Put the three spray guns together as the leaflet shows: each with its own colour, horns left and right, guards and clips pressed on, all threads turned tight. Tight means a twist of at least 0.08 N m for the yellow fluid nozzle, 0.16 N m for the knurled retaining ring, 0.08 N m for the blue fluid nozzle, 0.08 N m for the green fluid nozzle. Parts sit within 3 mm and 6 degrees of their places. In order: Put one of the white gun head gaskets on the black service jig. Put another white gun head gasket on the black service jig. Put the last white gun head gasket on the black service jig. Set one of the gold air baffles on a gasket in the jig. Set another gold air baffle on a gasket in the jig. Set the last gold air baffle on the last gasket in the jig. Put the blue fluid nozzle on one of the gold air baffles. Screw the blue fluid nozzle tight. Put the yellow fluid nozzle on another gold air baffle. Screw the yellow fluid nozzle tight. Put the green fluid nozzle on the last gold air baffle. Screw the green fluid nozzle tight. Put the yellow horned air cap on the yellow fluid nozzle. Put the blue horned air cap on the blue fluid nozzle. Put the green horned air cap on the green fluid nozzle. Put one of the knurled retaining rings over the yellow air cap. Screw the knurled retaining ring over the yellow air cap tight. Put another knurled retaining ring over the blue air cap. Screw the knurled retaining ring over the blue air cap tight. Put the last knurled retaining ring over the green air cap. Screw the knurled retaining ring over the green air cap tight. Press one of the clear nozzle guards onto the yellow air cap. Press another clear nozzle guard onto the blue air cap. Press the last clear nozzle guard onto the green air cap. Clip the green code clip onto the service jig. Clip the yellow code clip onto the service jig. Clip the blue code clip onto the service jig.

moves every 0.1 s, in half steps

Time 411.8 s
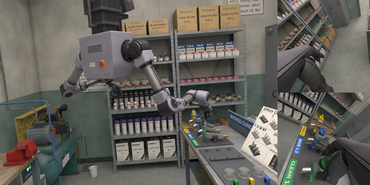C508 R603613627500600500544500590038t515520624i523572625m505572625r488543556l472540551e535565551 L446569725500600500437500423096t515512623i526395624m505394625r484394622l460398603e362543667

R502502499500578500500t501521495
R503502500499596498500t501520496i499490498m500491498
R503502500499604498500
R502502499499604498500t502519496
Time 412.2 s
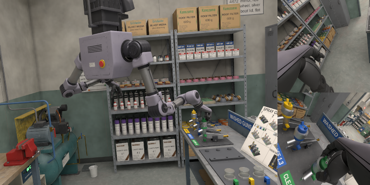C508 R603613627500600501592500539038t514519624i523572625m505572625r488543556l472540551e522570561 L446569725500600500437500423096t515512623i526395624m505394625r484394622l460398603e362544667

R503502498499606498500i500491498m500492498
R503502498497604500500
R502502499497606500500t502519496
R502502499497606500500i500492498
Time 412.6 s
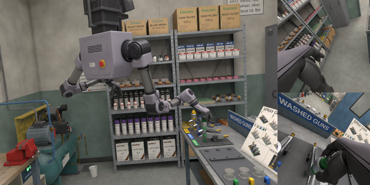C508 R604613627500600500593500464038t514519624i523572625m505572625r488543556l472540551e519569579 L446569725500600500437500423096t515512623i526395624m505394625r484394622l460398603e362544667

R502502499499606498500
R502502499500606500500
R500502497498604501500
R500502497498604501500
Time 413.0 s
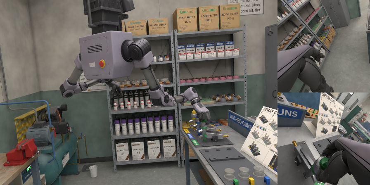C508 R604613627500600501541500409038t514519624i523572625m505572625r488543556l472540551e529561596 L446569725500600500437500423096t515512623i526395624m505394625r484394622l460398603e362544667

R500502497498606501500
R500500497498582501500
R500500497498538501500
Rt505519497
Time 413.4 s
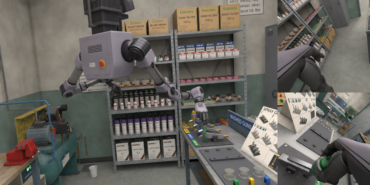C508 R604613627500600500496500400038t513519624i523572625m505572625r488543556l472540551e540551605 L446569725500600500437500423096t515512623i526395624m505394625r484394622l460398603e362544667

hold
R502500499500502500500
hold
hold
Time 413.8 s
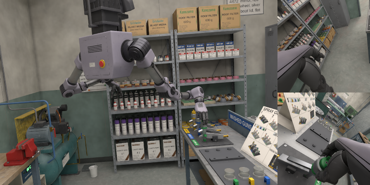C508 R604613627500600500495500400038t515519625i523572625m505572625r488543556l472540551e541551605 L446569725500600500437500423096t515512623i526395624m505394625r484394622l460398603e362543667

R502502499500498500500t502510499i500496500m500496499
R502502499500496500500t500500499i500499500m500499500
R500502500500496500500t500499500i500501500m500501500
R500502500500488500500
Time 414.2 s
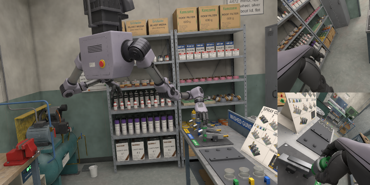C508 R604613626500600500498500400042t514516624i523573625m505573625r488543556l472540551e540551604 L446569725500600500437500423096t515512623i526395624m505394625r484394622l460398603e362543667

R500502500500452500500t500500501i500501500m500501500
R498502501500414500500t500499500i500501500m500501500
R497502500500394500500t500497500i500503500m500503500
R500500500500390500500
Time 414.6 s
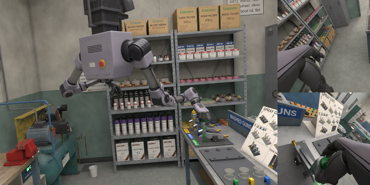C508 R604613627499600500557500418046t514515625i523575625m505576626r488543556l472540551e529561596 L446569725500600500437500423096t515512623i526395624m505394625r484394622l460398603e362543667

R500500500500390500500t500499500m500503500r500499502l500499501
R500500500502390499500t500501500i500501500r500498504l500499504
R500500500500392497500i500501500r500499505l501498505
R500500500500392497500i500501500r500499505l501498505
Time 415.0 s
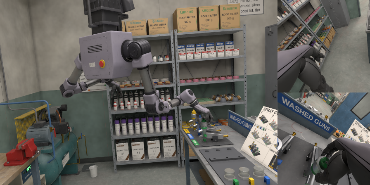C508 R604613627500600499599500485047t514515625i523577625m505578626r488542560l473538555e518569579 L446569725500600500437500423096t515512623i526395624m505394625r484394622l460398603e362543668

R500500500502392499500r500499505l500499504
R500498500503390500500t501501500r500499504l500500504
R500498500503394500500r500499503
R500498500503390500500
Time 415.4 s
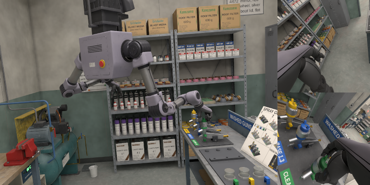C508 R603613627500600499578500562047t515516625i523577625m505578626r489540565l473538559e522570560 L446569725500600500437500423096t515512623i526395624m505394625r484394622l460398603e362543668

R500498500501392502500r500500501
R500498500501394502500r500500501
R500498500501392502500
R500498500501392502500
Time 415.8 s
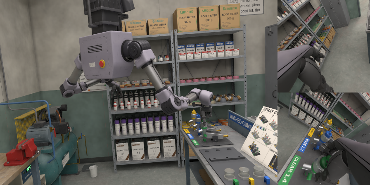C508 R603614627501600499509501600047t515516625i523577625m505578626r489540566l473538559e539563551 L446569725500600500437500423096t515512623i526395624m505394625r484394622l460398603e362543667

R500498500502394503500
R500496500502392503500
R500496500501392502500
R500498500500390503500
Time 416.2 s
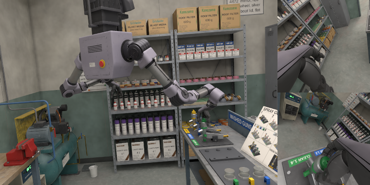C508 R603614626501600500434501575047t515516625i523577625m505578626r489540566l473538559e553556565 L446569725500600500437500423096t515512623i526395624m505394625r484394622l460398603e362544667

R500498500500390503500
R498496501500398503500
R497496502498436501500
R497496502498476501500
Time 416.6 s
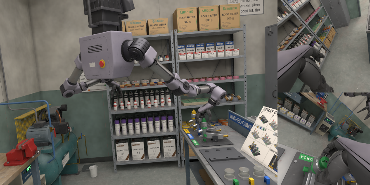C508 R603613627500600501404500526047t515516625i523577625m505578626r489540566l473538559e560545588 L446569725500600500437500423096t515512623i526395624m505394625r484394622l460398603e362544667

hold
hold
Rt500502500i500499500m500498500
R500500500498504501500t500505500i500495500m500494500
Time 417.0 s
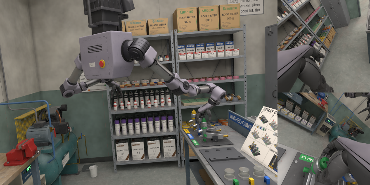C508 R603613627500600500404500526045t515517625i523577625m505577626r489540566l473538559e560545589 L446569725500600500437500423096t515512623i526395624m505394625r484394622l460398603e362544667

R500500500500506500500t500505500
R500500500500512500500t500501500i500495500m500494500
R500500500499548498500t500503499i500499500m500498499
R501500502500586500500t501511498i500497499m500495498r500500498l500500498
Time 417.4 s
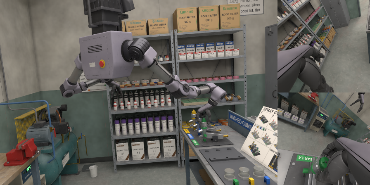C508 R603613627501600499414501551041t515518625i523574625m505573626r489540566l473538559e558548583 L446569725500600500437500423096t515512623i526395624m505394625r484394622l460398603e362543667

R500502497500602500500t501518496i499493498m500493497r500500497
R500500500500608500500t502518496i499492498m500492497l500500497
R500500500503608500500i499491499m500491498r500500497
R500500500504606499500m500491498r500500497l500500498
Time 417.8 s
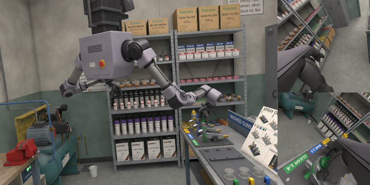C508 R603613627500600499477501597038t515521624i523574625m505574625r489540562l473538556e550558558 L446569725500600500437500423096t515512623i526395624m505394625r484394622l460398603e362543668

R500500500502606499500i499491499l500500498
R501500502502608499500r500500497l500500498
R501500502502610499500
R501500502500610497500r500501497l500501498
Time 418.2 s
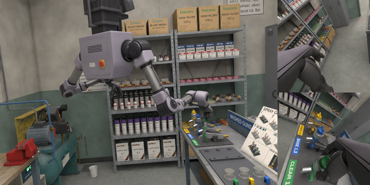C508 R603613627499600500555500584038t515520624i523574625m505573625r489540559l473538554e534565551 L446569725500600500437500423096t515512623i526395624m505394625r484394622l460398603e362543667

R501500502499608498500
R501500502499608498500
R503500500499608498500r500501498l500501498
R503500500498610497500
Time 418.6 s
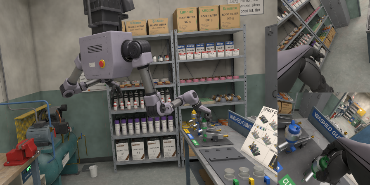C508 R603613627499600501598501518038t515519624i523573625m505572625r488542556l472539552e519570565 L446569725500600500437500423096t515512623i526395624m505394625r484394622l460398603e362544667

R503500500496610498500
R503500500497608500500
R503500500497608500500
R502498499497606500500
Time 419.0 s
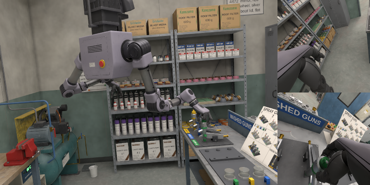C508 R603614627500600501581501441038t514519624i523572625m505572625r488542556l472540551e521567584 L446569725500600500437500423096t515512623i526395624m505394625r484394622l460398603e362544667

R502498499497610500500
R502500499498608501500
R502498499498606501500
R500498500498602501500t504519497m500493498r500501500
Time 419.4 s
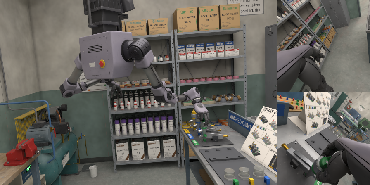C508 R603614627501600501515501401038t514519624i523572625m505572625r488542556l472540551e534557600 L446569725500600500437500423096t515512623i526395624m505394625r484394622l460398603e362544667

R500498500497564502500
hold
R500498497498504501500
hold
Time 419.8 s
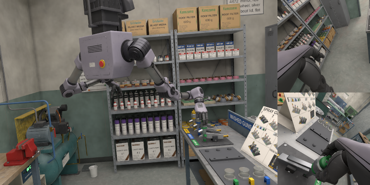C508 R603613627500600500495500400038t515519624i523573625m505572625r488543556l472540551e540551605 L446569725500600500437500423096t515512623i526395624m505394625r484394622l460398603e362544667

Rt503514498i499494499m500494499
R502498499500498500500t501505500i500498500m500498500
R502500499500496500500t499500500i500501500m500501500
R502500499500496500500t500499500
R502500499500488500500i500501500m500501500
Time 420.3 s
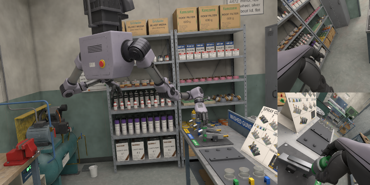C508 R603613627500600500497500400042t514517625i523574625m505574626r488543556l472540551e540551604 L446569725500600500437500423096t515512623i526395624m505394625r484394622l460398603e362543667

R500500500500452500500t501500500i500501500m500501500
R500502500500414500500t501498500i500503500m500503500
R497502500500394500500i500503500m500504500
R500500500500390500500m500502500
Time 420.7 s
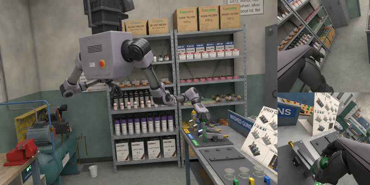C508 R604613627500600500549500413046t515515625i523576625m505577626r488543556l472540551e529561596 L446569725500600500437500423096t515512623i526395624m505394625r484394622l460398603e362544667

R500500500500392500500
R500500500499390498500r500498504l500499503
R500500500500392497500t500501500r500499505l500499504
R498500501502390499500r500499505l501498505
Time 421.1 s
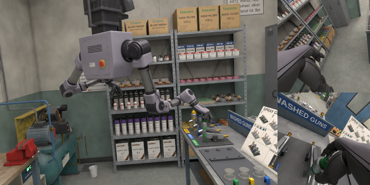C508 R604613627500600499597500476047t515515625i523577625m505577626r488541559l473539554e518569579 L446569725500600500437500423096t515512623i526395624m505394625r484394622l460398603e362543667

R500500500502392499500r500499505l500499505
R500500500503392500500r500499505
R500500500501392502500r500499504l500500503
R500498500501392502500
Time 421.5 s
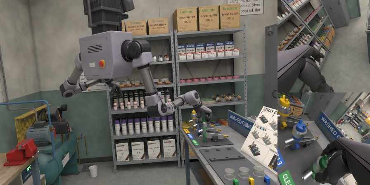C508 R603614627500600499585501553047t515516625i523577625m505577626r489540565l473538559e522570560 L446569725500600500437500423096t515512623i526395624m505394625r484394622l460398603e362543667

R500498500503390500500
R500498500503390500500
R500498500501392502500
R500498500502392503500
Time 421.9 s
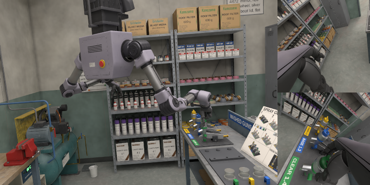C508 R603614627501600499519501598047t515516625i523577625m505577626r489540566l473538560e539563551 L446569725500600500437500423096t515512623i526395624m505394625r484394622l460398603e362543667

R500498500502392503500
R501498502501392502500
R500498503500390503500
R498496501500392503500
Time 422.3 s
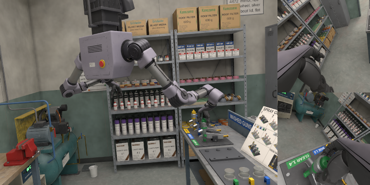C508 R603614627501600500442501581047t515516625i523577625m505577626r489540566l473538560e553555565 L446569725500600500437500423096t515512623i526395624m505394625r484394622l460398603e362544667

R500498500500392503500
R498498501500396503500
R497494502498436501500
hold
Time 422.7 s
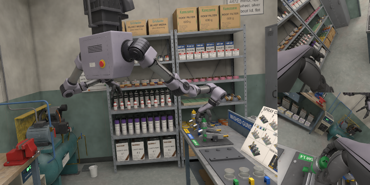C508 R603613627501600501404500527047t515516625i523577625m505577626r489540566l473538560e560545588 L446569725500600500437500423096t515512623i526395624m505394625r484394622l460398603e362544667

R498500497497496502500
hold
R500498503500500500500
hold
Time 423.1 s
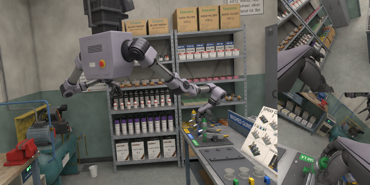C508 R603613627500600500403500526047t515516625i523577625m505577626r489540566l473538560e560544589 L446569725500600500437500423096t515512623i526395624m505394625r484394622l460398603e362544667

hold
R502500499500502500500t500502500i500498500m500497500
R502500499500504500500t500506500i500495500m500494500
R499500498500504500500
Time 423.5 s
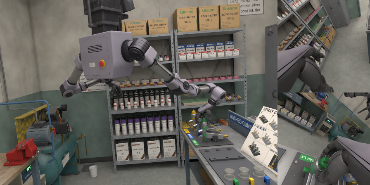C508 R603613627500600500404500527043t515517625i523575625m505575626r489540566l473538560e560545588 L446569725500600500437500423096t515512623i526395624m505394625r484394622l460398603e362543667

R500500500500512500500t500501500i500495500m500499500
R500502500500548500500t500505499i500498500m500497499
R500502500500586500500t501512498i500496499m500494498r500500498l500500498
R500502497500604500500t502518496i499492498m500491497r500500497
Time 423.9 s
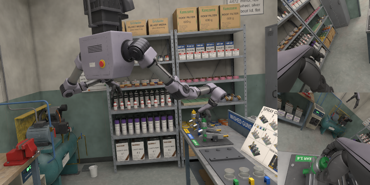C508 R603613627500600500419501559040t514519625i523574626m505574626r489540565l473538559e557551576 L446569725500600500437500423096t515512623i526395624m505394625r484394622l460398603e362543667

R500500500500608500500t503518496i499491498m500490497l500500497
R500500500503608500500r500500497
R500500500503610500500r500500497l500500498
R500500500502608499500l500500498
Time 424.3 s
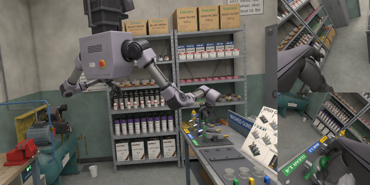C508 R603614627499600499487501599038t515520624i523574625m505573625r489540561l473538556e546560554 L446569725500600500437500423096t515512623i526395624m505394625r484394622l460398603e362543668

R501500502502608499500r500500497l500500498
R501500502502606499500
R501500502500610497500r500501497l500501498
R501500502500610497500
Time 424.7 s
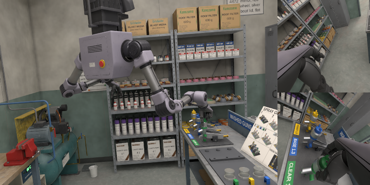C508 R603614627499600500562500579038t515520624i523573625m505572625r488540558l473538554e529567553 L446569725500600500437500423096t515512623i526395624m505394625r484394622l460398603e362544667

R501500502499610498500
R503500500499608498500m500492498r500501499l500501498
R503500500499610498500
R503500500497608500500
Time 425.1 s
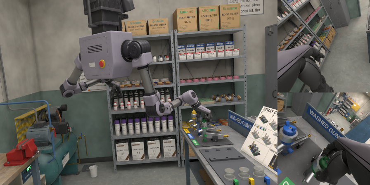C508 R603614627499600501600501508038t515519624i523573625m505572625r488542556l472539552e518570570 L446569725500600500437500423096t515512623i526395624m505394625r484394622l460398603e362544667

R503500500496608498500
R501500502496608498500
R501498502497608500500
R502498499498608501500
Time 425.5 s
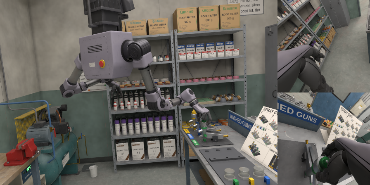C508 R603614627500600501574501433038t514519624i523572625m505572625r488542556l472539551e523565589 L446569725500600500437500423096t515512623i526395624m505394625r484394622l460398603e362544667

R502500499498608501500
R502500499497608500500
R502498499497600500500
R502498499498564501500
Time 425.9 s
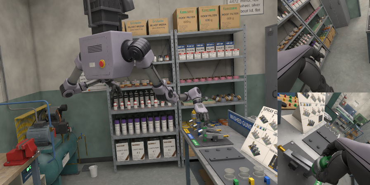C508 R603614627501600500505500400038t514519624i523572625m505572625r488542556l472539551e538553603 L446569725500600500437500423096t515512623i526395624m505394625r484394622l460398603e362544667

R502498499498522501500
hold
hold
R502498499500498500500t503514498i500495499m500494498r500501500l500501500
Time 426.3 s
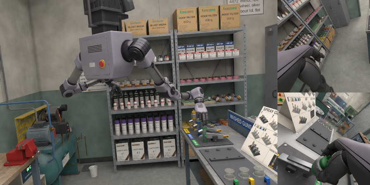C508 R603614627500600500495500400038t514519624i523572625m505572626r488542556l472539551e540551605 L446569725500600500437500423096t515512623i526395624m505394625r484394622l460398603e362543667

R502498499500496500500t501505500i500498500m500498500
R502498499500496500500t500499500i500501500m500501500r500499500l500499500
R500498500500488500500r500499500l500499500
R501500502500452500500i500501500m500501500
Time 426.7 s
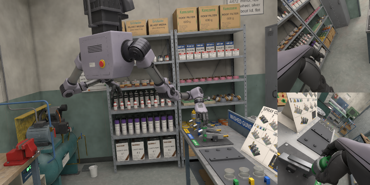C508 R604613627500600500500500400042t514517624i523573625m505574626r488542556l472539551e539552604 L446569725500600500437500423096t515512623i526395624m505394625r484394622l460398603e362543667

R501502502500414500500t500500499i500501500m500501500
R497502500500396500500t500498500i500503500m500503500
R499500498500392500500t500497500
R500500500499390498500
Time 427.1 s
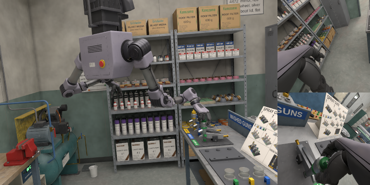C508 R604614627499600500565501424046t514515624i523576625m505576626r488542556l472539551e526563592 L446569725500600500437500423096t515512623i526395624m505394625r484394622l460398603e362543667

R500500500500390497500t501500500m500502500r500499504l500499503
R500500500502392499500t501501500m500501499r500499505l500499505
R500500500500392500500i500501500r500500506
R501500502502392499500r500499506l500499505
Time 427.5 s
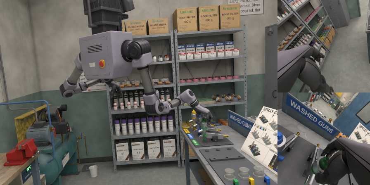C508 R604614627500600499600500497047t515515624i523577625m505578625r489541561l473538556e518570574 L446569725500600500437500423096t515512623i526395624m505394625r484394622l460398603e362543668

R500500500503394500500t500501500
R500500500503390500500
R500500500503390500500r500500501l500500501
R500498500501392502500
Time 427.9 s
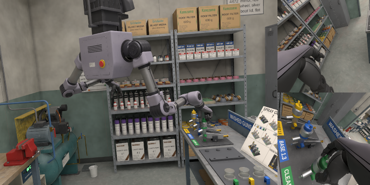C508 R603614627500600499572500569047t515516624i523578625m505578625r489540565l473537559e526569556 L446569725500600500437500423096t515512623i526395624m505394625r484394622l460398603e362543667

R500498500501390502500
R498498501501392502500
R500498500502392503500
R500498500502390503500
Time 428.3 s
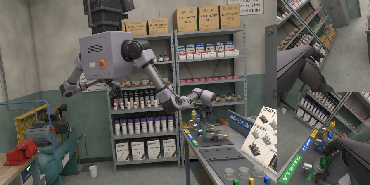C508 R603614627501600499500501600047t515516624i523578625m505578625r489540566l473537559e543561552 L446569725500600500437500423096t515512623i526395624m505394625r484394622l460398603e362543667

R501496502502390503500
R498498501501390502500
R498498501500392503500
R500498500498394501500
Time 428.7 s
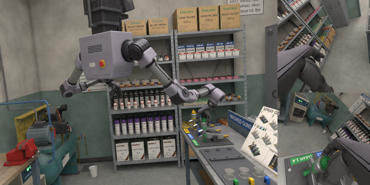C508 R603614626501600500426501568047t515516624i523578625m505578625r489540566l473537559e556553572 L446569725500600500437500423096t515512623i526395624m505394625r484394622l460398603e362544667

R498496501500400503500
R496496501498436504500
R497496502497476502500
hold
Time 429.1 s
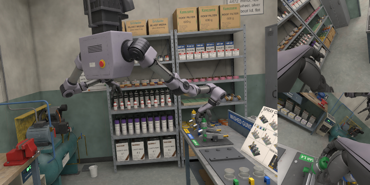C508 R603614627500600500403500526047t515516624i523578625m505578625r489540566l473537559e560545589 L446569725500600500437500423096t515512623i526395624m505394625r484394622l460398603e362544667

hold
hold
hold
R500500500500502500500t500503500i500497500m500497500
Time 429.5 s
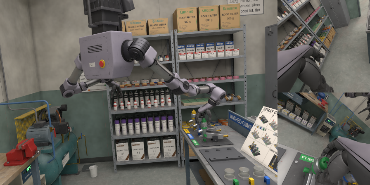C508 R603614627500600500403500526047t515516624i523578625m505578625r489540566l473537559e560544589 L446569725500600500437500423096t515512623i526395624m505394625r484394622l460398603e362544667

R501500502500504500500t500505500i500495500m500496500
R500500500500506500500m500496500
R500500500500512500500t500499500i500495500m500496500
R500502500500548500500i500501500m500496500
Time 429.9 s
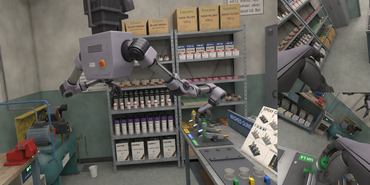C508 R603614627500600500407500536042t514517624i523574625m505574625r489540566l473537559e560545588 L446569725500600500437500423096t515512623i526395624m505394625r484394622l460398603e362543667

R500502500502586499500t501503500i500499500m500499500
R500500497502604499500t501511499i500495499m500497499r500500499l500500499
R502500499501606502500t501517497i499491498m500494498r500500497l500500497
R501500502501608502500t501517496i499491498m500491497
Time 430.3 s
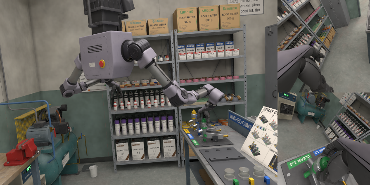C508 R603614627500600499457501590039t515520624i523574625m505574625r489540564l473537557e552556564 L446569725500600500437500423096t515512623i526395624m505394625r484394622l460398603e362543668

R501500502502608499500t501517496i499490498m500490497r500500497
R501498502503610498500r500500497l500500498
R503498500502608499500l500500498
R503498500502606499500m500491498r500500497l500500498
